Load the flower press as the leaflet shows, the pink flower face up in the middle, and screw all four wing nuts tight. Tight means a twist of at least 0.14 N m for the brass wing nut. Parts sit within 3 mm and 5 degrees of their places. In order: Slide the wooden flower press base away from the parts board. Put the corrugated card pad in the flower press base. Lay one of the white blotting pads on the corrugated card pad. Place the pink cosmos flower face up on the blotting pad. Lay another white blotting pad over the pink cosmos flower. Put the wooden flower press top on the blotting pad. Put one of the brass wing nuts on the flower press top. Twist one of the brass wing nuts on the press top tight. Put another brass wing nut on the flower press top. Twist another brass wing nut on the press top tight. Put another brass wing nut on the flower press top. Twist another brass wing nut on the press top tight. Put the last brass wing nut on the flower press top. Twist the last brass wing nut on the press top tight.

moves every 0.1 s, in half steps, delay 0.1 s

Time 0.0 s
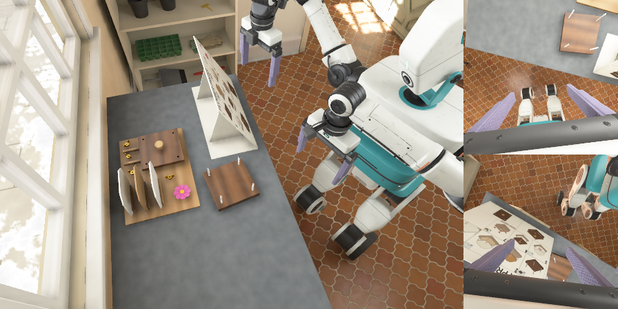C554 R519660446500600500561500421128e560619503 L560677366500600500439500579128e615623317

hold
R500496500 L500496500
R500484500e500484500 L500484500e500484500
R500468500e500468500 L500468500e500466500
R500456500e501456498 L500454500e500458500
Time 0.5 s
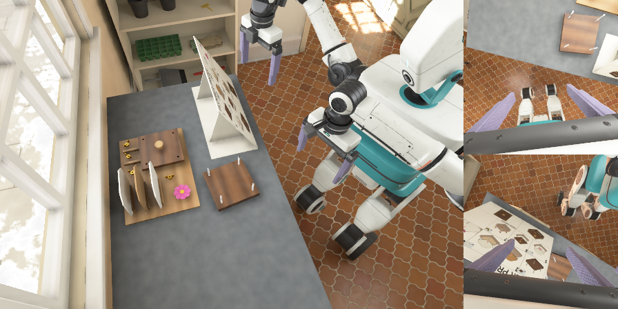C554 R519657446500600500561500421128e560617503 L560674366500600500439500579128e615621317

R500450500e501454496 L500450500e499456502
R500452500e501456498 L500452500e501456503
R500458500e500460500 L500458500e500458500
R500460500e500460500 L500460500e500460500
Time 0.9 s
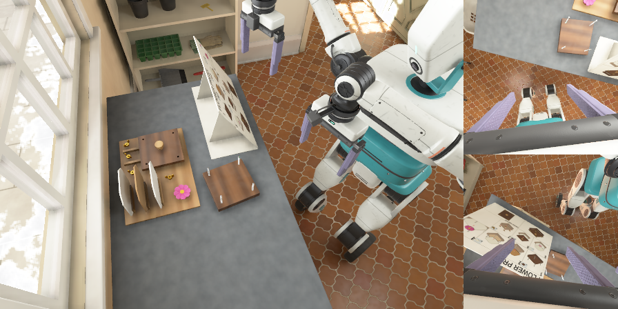C554 R519647446500600500561500421128e560608503 L560664366500600500439500579128e616612317

R500462500e500460500 L500464500e500462500
R500462500e500460500 L500462500e500462500
R500462500e499462502 L500462500e500462500
R500464500e499462502 L500464500e501462498
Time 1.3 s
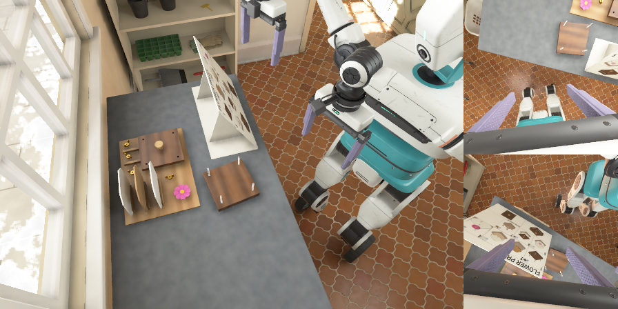C554 R519638446500600500561500421128e560599503 L560655366500600500439500579128e616603317

R500474500e498468506 L500476500e499466496
L500490500
hold
hold
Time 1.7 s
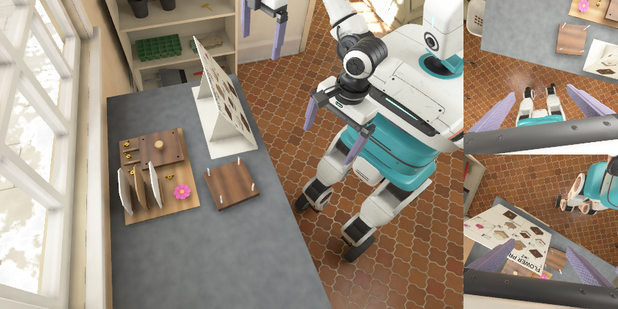C554 R519634446500600500561500421128e560592504 L560651366500600500439500579128e615596316

hold
hold
L500498500 B501500501
B507500509
B517500523
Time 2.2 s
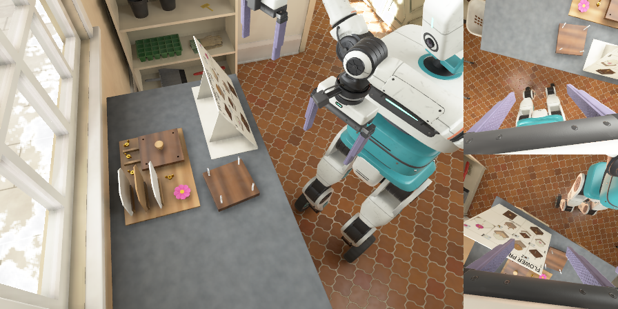C554 R519634446500600500561500421128e560593503 L560651366500600500439500579128e615596316

R497500495 L497502495 B529501539
B540502553
R496500494 B547503562
R498500495 B550503567
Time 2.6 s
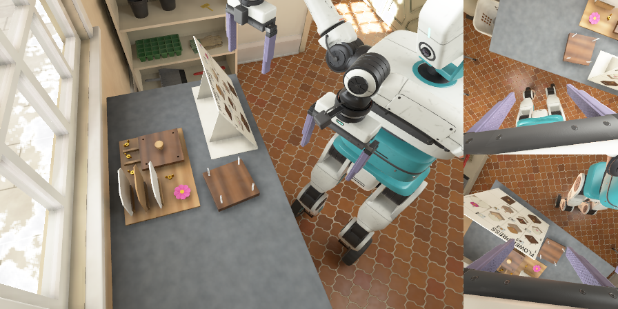C554 R508634425500600500569500428128e541593486 L557651350500600500431500572128e617596307

B550503567
L503498499 B546503562
B539502552
B529501539
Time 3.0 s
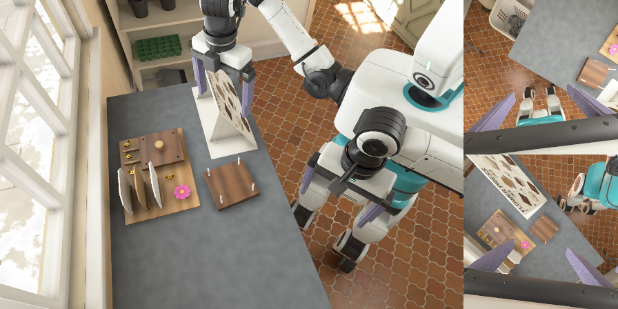C554 R491634382500600500582500443128e513592450 L555651318500600500418500557128e623596289

R502498507 L501498506 B517500524
B506500510
R501500508 L499498507 B500500508
B499500517
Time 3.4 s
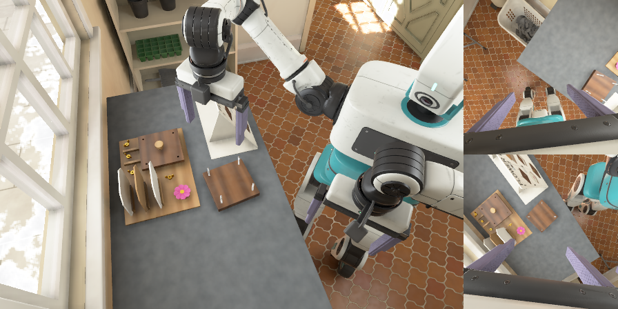C554 R488634364500600501587500450128e503592433 L556651306500600500413500550128e626596282

R500500497 L501500498 B500500529
B500500540
B500500550
B500500559
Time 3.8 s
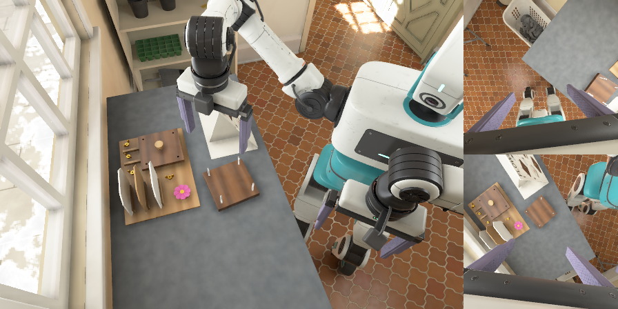C554 R489634355500600500590500457128e499593425 L562651302500600500410500543128e634596284

R501500499 L501500499 B501500566
B501500571
B500500574
B500500577
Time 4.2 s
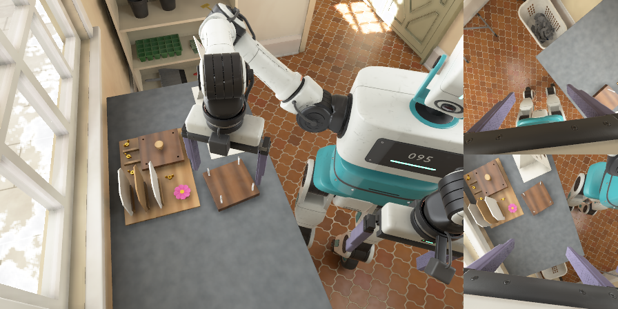C554 R497634330500600500597500476128e492592401 L579651293500600500403500524128e653596289

R501498502 B500500577
B500500576
B500500573
B500500568
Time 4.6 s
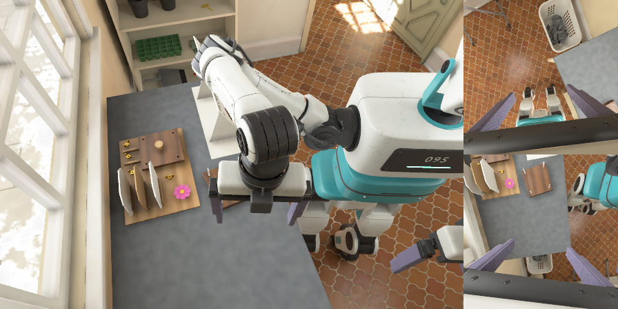C554 R512634304500600500600500499128e491592372 L600651287500600500400500501128e673596301

B500500561
B500500554
R498500500 B500500545
B500500535
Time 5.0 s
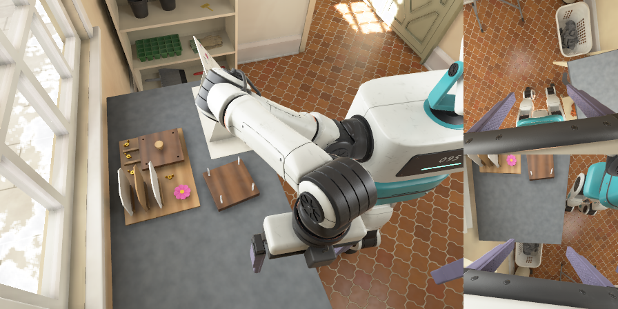C554 R528634286500600500598500518128e495592348 L618651286500600500402500482128e687596313

L498500500 B500500524
R498500502 B500500513
B497500503
L498500500 B489500499
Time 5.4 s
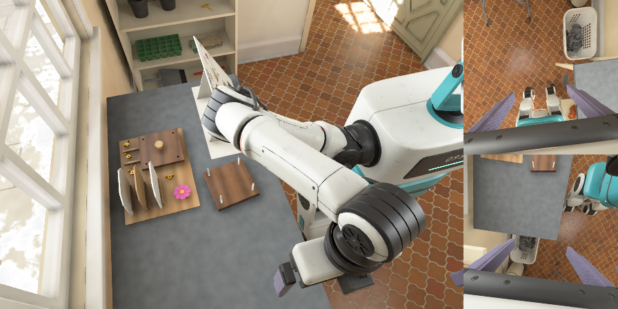C554 R535633280500600500597500526128e497592339 L625651287500600500403500474128e691596319

R498500502 B477500499
B464500500
B454500501
B446500501
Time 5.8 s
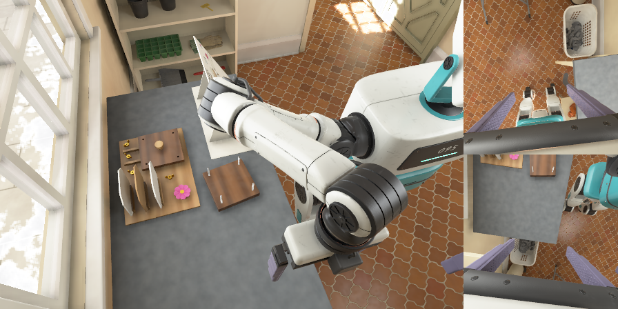C554 R533634289500600500597500526128e495592348 L622651295500600500403500474128e689596328

B440500500
B437500500
B436500500
B438500500
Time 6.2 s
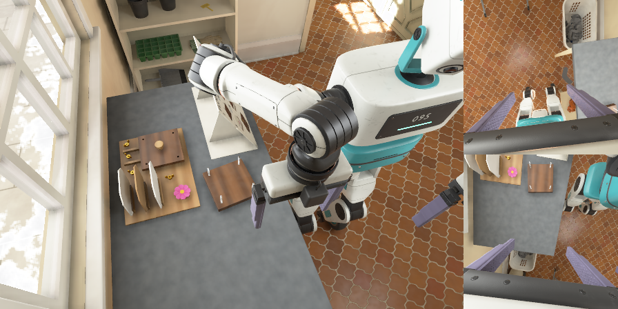C554 R526634314500600500597500526128e488592373 L615651320500600500403500474128e682596353

B443500500
B449500500
B457500500
B468500500
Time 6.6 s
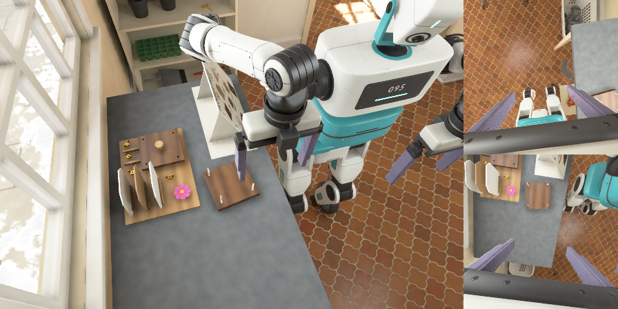C554 R519633339500600500597500526128e481593398 L609651345500600500403500474128e675596377

B480500500
B491500500
hold
hold
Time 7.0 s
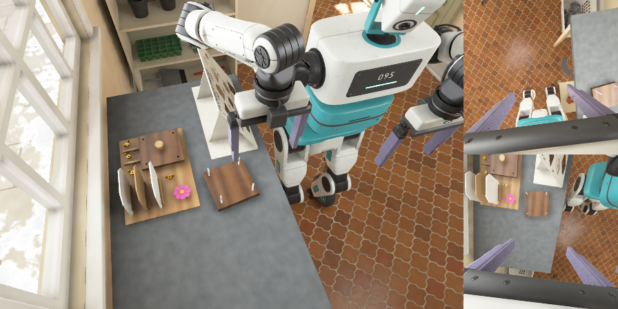C554 R517633349500600500597500526128e479593408 L606651355500600500403500474128e673596387

hold
hold
hold
hold
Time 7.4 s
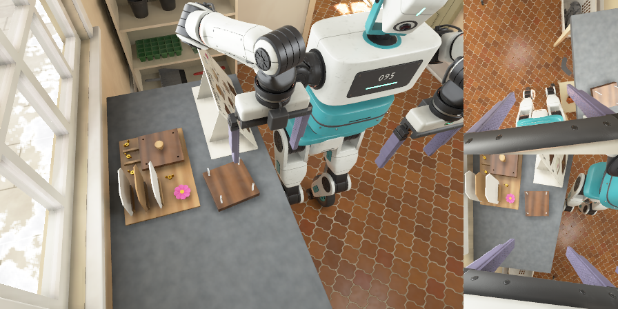C554 R517634348500600500597500526128e479593407 L606651355500600500403500474128e673596387

hold
E494502
E474507
E443515
E409523
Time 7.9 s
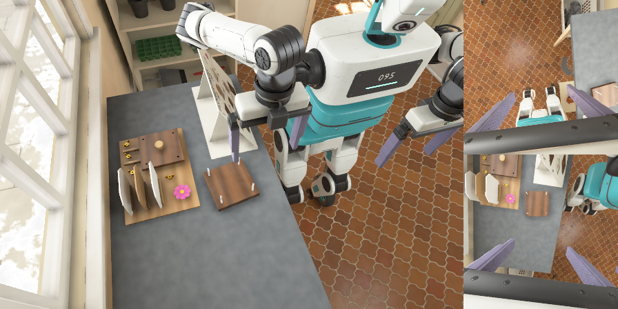C554 R517634348500600500597500526128e479593407 L606651355500600500403500474128e673596387

E381531
E364535
E360536
E369534
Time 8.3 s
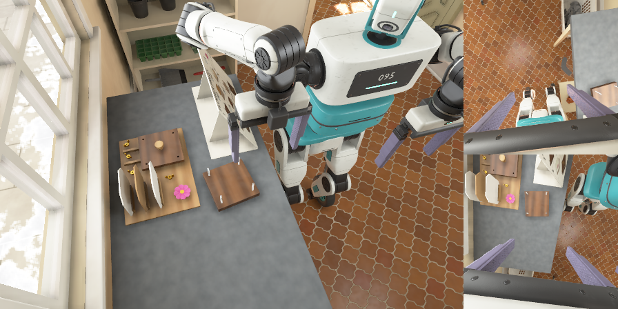C554 R517634348500600500597500526128e479593407 L606651355500600500403500474128e673596387

E392528
E425520
hold
hold
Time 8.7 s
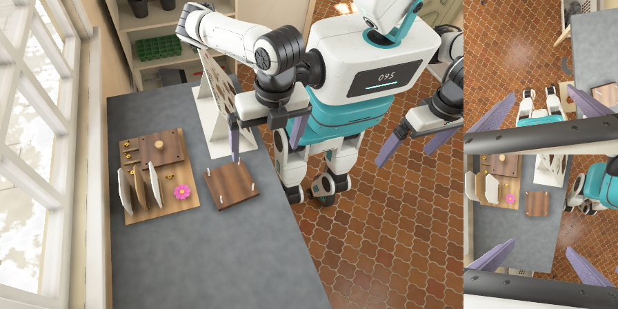C554 R517634348500600500597500526128e479593407 L606651355500600500403500474128e673596387

hold
hold
hold
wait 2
R450518499493536501487
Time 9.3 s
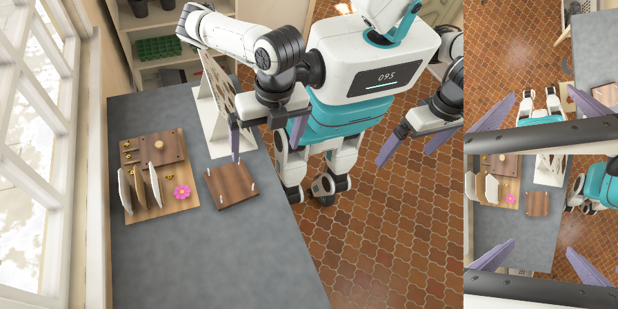C554 R517634348500600500597500526128e479593407 L606651355500600500403500474128e673596387

R399534499488570501475
R384542503486582502500e456566550
R392544504485582504462e482526571
R405550513486584507500e511480594
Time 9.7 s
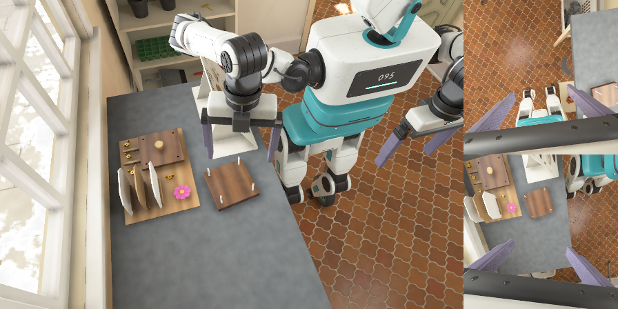C554 R500640348498600493599501485117e471603414 L606651355500600500403500474128e673596387

R413558525487586509481e522472590
R426568536488588512500e522480576
R439574544490588513489e520486560
R451578552493588514500e509502542
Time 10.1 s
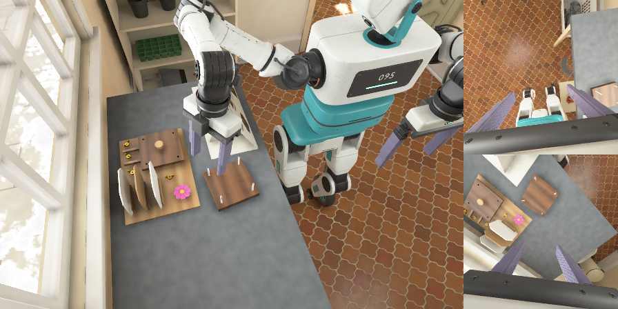C554 R481653353486598488569501428077e474600433 L606651355500600500403500474128e673596387

R459582558495588515491e506504525
R468586562497586516500e498510510
R477588567499586517494e496502494
R489590570499584515500e500490482
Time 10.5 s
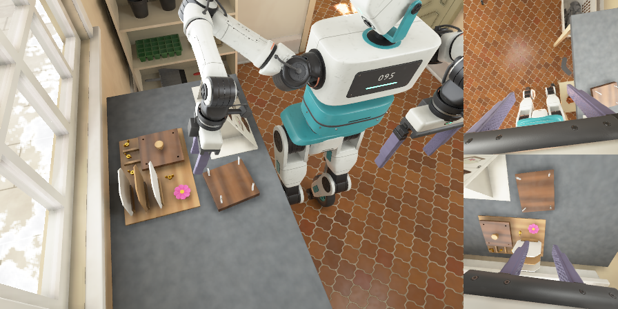C554 R472671365470595499510502401057e476601439 L606651355500600500403500474128e673597387

R500590575502580514500e499488473
R514588577504574511500
R530588578505568509500
R538588580506564510500
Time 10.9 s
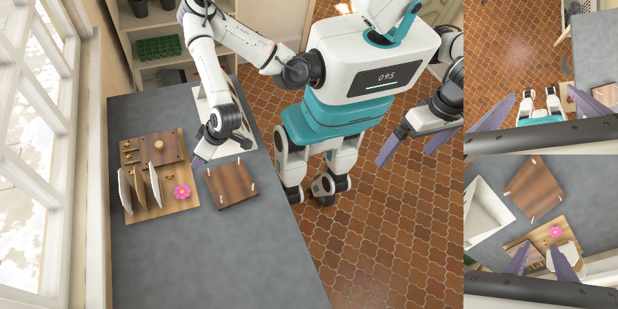C554 R472691381466592520452501412051e475599434 L606651355500600500403500474128e673597387

R544588580507562508500
R548588580507562508500
R547584575507560508500
R531552548505538504500
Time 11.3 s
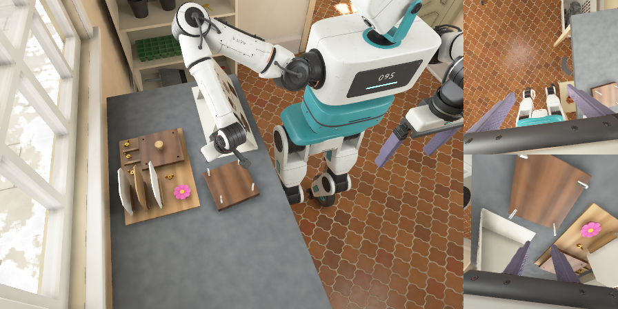C554 R481711399474588540417501445051e471603423 L606651355500600500403500474128e673596387

R512518517
hold
hold
R498498499
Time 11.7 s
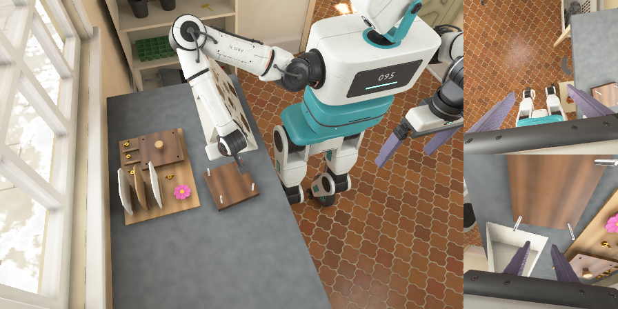C554 R485718405479586546409500459051e470606419 L606651355500600500403500474128e673596387

hold
R501512498
R501536494500502500500
R502550492
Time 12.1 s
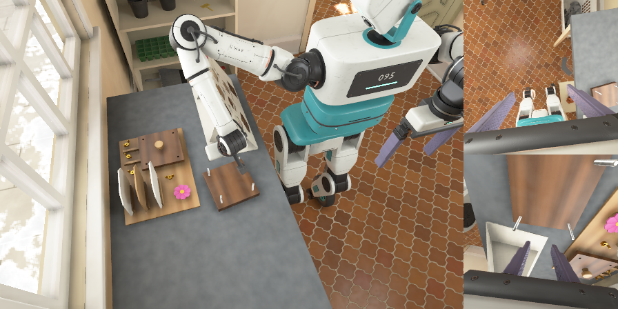C554 R485718405479587546409500459051e470607419 L606651355500600500403500474128e673596387

R501550494
R502540496
R503526493
R506514487
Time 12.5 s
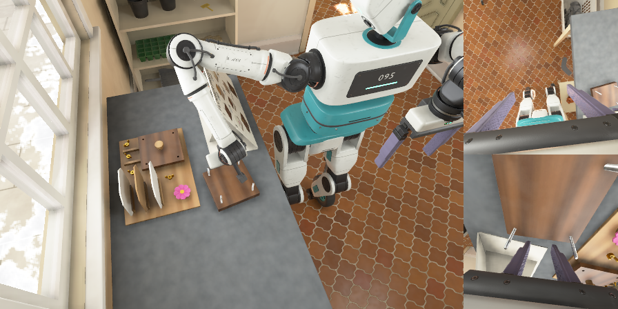C554 R485729404480586546408500460051e467614412 L606651355500600500403500474128e673596387

R510506478
R513500473
R515500463
R515502463
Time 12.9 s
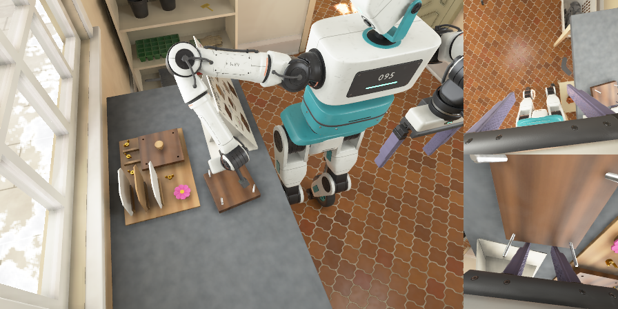C554 R487730400480586546408500460051e466619409 L606651355500600500403500474128e673596387

R514502465
R512502470
R508502484
R503502493
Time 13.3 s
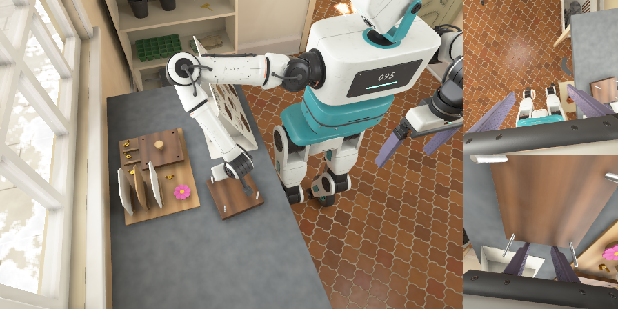C554 R490730394480586547408500460051e466624406 L606651355500600500403500474128e673596387

hold
hold
R501476498
R500448500498500499497
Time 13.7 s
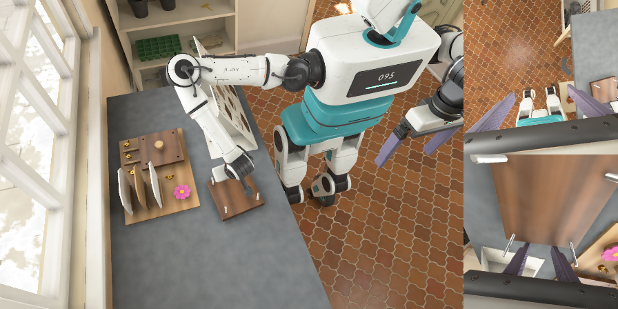C554 R490730393480586546408500460051e466624406 L606651355500600500403500474128e673596387

R494426499498500499497e504458544
R484416492496500498494e508454554
R459420483493502497500e511448565
R431428477487504494496
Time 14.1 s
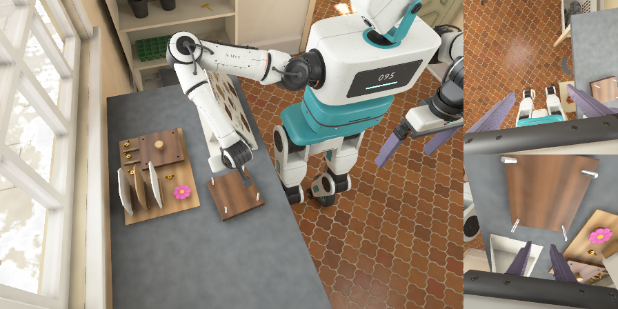C554 R487713392481588543408500460045e467615414 L606651355500600500403500474128e673597387

R412438470484506492500
R403446466482506491495
R395454464481506493500
R392460462478506494496e505504536
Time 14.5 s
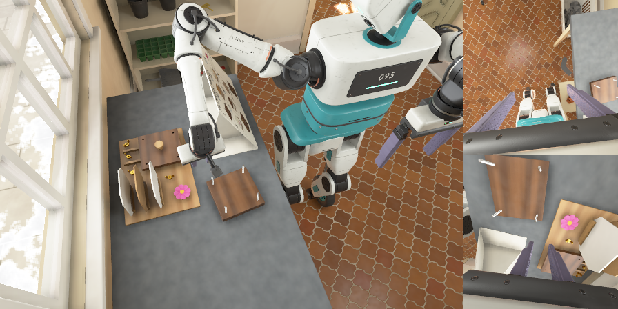C554 R468700385488594532407501464036e471605429 L606651355500600500403500474128e673596387

R391466460478506494500
R388472461478506494500
R387480458477506493500
R387488458477506493500
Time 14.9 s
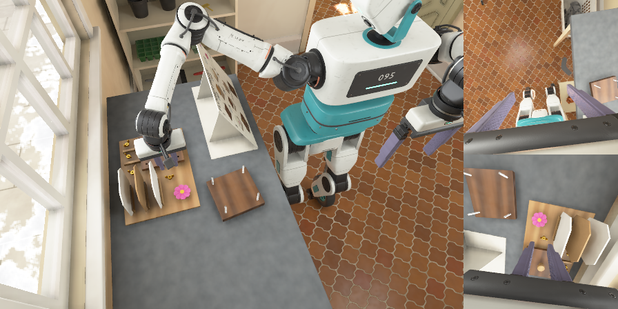C554 R444693376495598517405501469032e471608434 L606651355500600500403500474128e673596387

R385498457478506496500
R393504461479506497497
R434506476486502498500
R477504492495500502500
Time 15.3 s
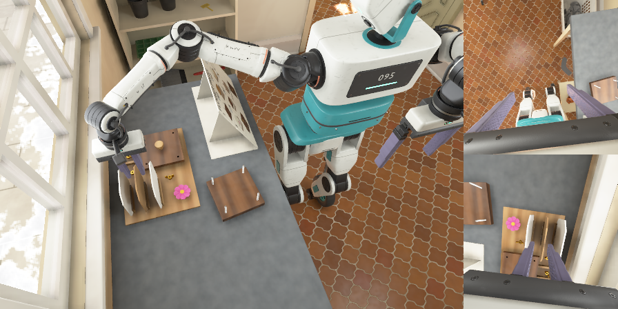C554 R421692368501600501404501473032e467616427 L606651355500600500403500474128e673596387

hold
hold
R501502498
hold
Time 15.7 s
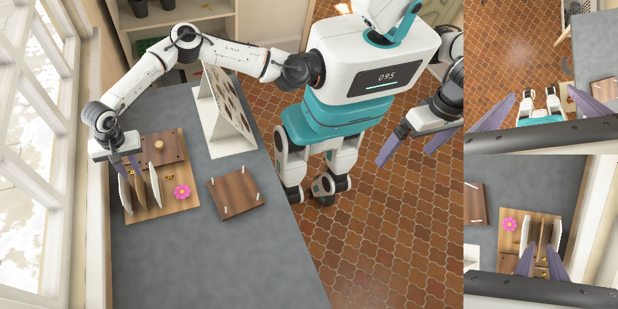C554 R420692367500600500404500473029e466617426 L606651355500600500403500474128e673596387

hold
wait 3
R501500498
hold
hold
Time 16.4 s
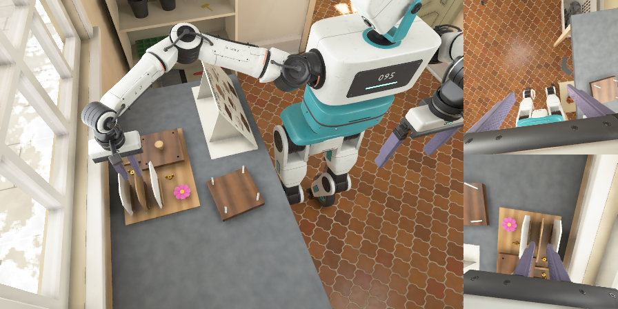C554 R420693367500600500404500473029e466617426 L606651355500600500403500474128e673596387

hold
R500516500e496514503
R502532501e496514503
R503538499
R502536501
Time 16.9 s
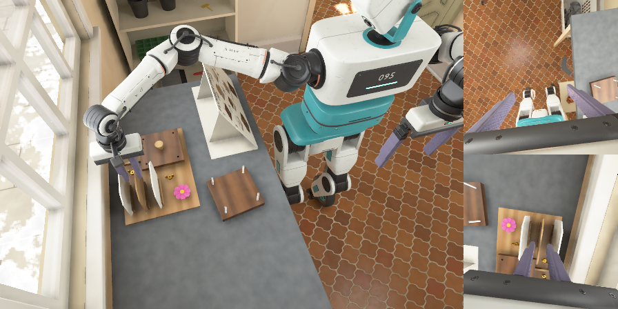C554 R420696367500600500404500473029e466619426 L606651355500600500403500474128e673596387

R502534501
R500532500
R500520500
hold
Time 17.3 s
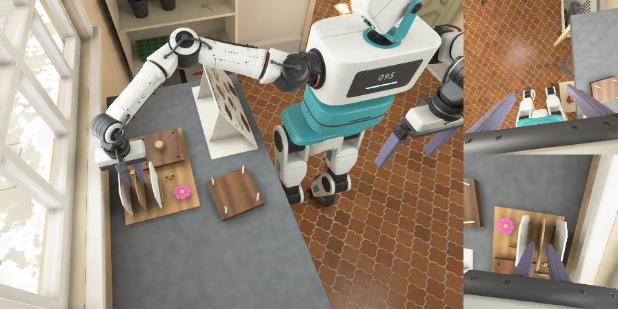C554 R420704367500600500404500473029e465620425 L606651355500600500403500474128e673596387

R500500500
R500500500500500500471
hold
hold
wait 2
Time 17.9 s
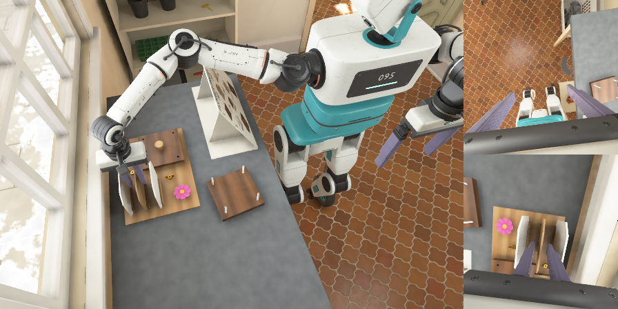C554 R420705367500600500404500473029e465620425 L606651355500600500403500474128e673596387

hold
hold
hold
R500460500
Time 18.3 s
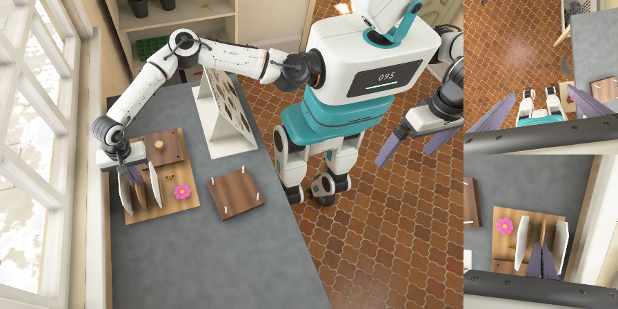C554 R420705367500600500404500473003e465620425 L606651355500600500403500474128e673596387

R500420500
R499402502
R498404499
R500406500e505482498
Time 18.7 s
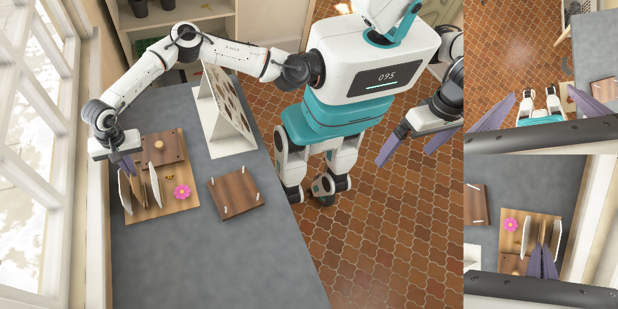C554 R420688367500600500404499473003e467616426 L606651355500600500403500474128e673596387

R502406501
R513414500498508504500
R530424497498516508500
R557440496499530517500
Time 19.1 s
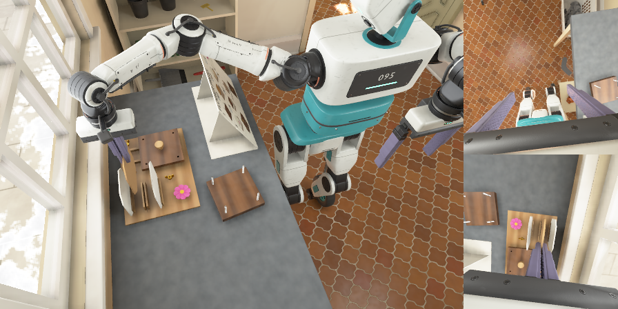C554 R422669367497600499403497477003e468611427 L606651355500600500403500474128e673596387

R584458495500544524500
R601480497501554527500e534450540
R607498497502558528500
R610516496504558529500
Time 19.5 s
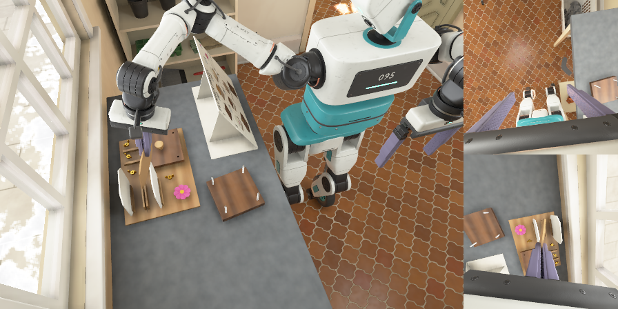C554 R441661366478598504403478511003e475600436 L606651355500600500403500474128e673596387

R611528499509556528500e518460453
R610538501512556526500e506474421
R607544502513556524500
R605552503515554520500
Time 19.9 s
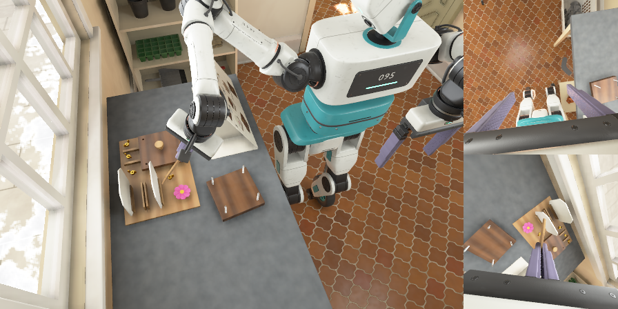C554 R465667366462590523423456546003e479591426 L606651355500600500403500474128e673596387

R600558503516550518500
R593564504517546515500
R587570503518544513500
R585576502517542510500e534532381
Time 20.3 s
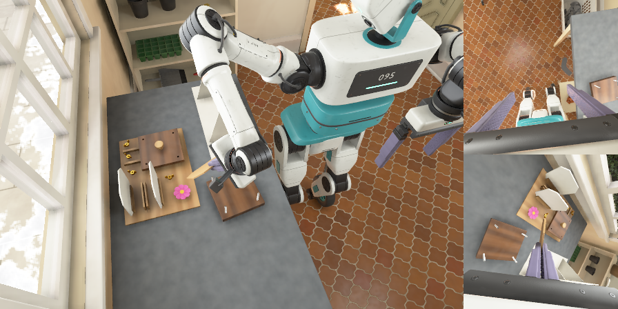C554 R486679367462579548451439562003e483591399 L606651355500600500403500474128e673596387

R587578503515542509500e544536388
R565558502511532505500
R530528501504516500500
R507508499
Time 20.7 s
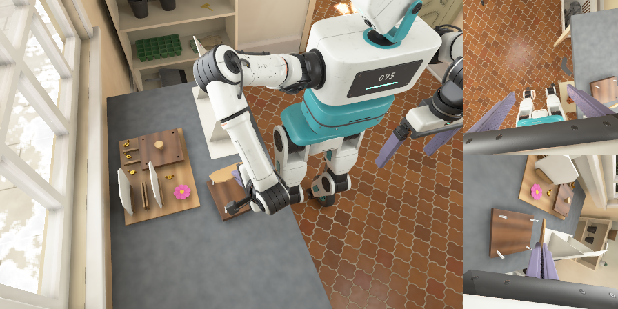C554 R501693368471570565472429564003e491598375 L606651354500600500403500474128e673596387

hold
hold
R501512494
R503528488499500502500
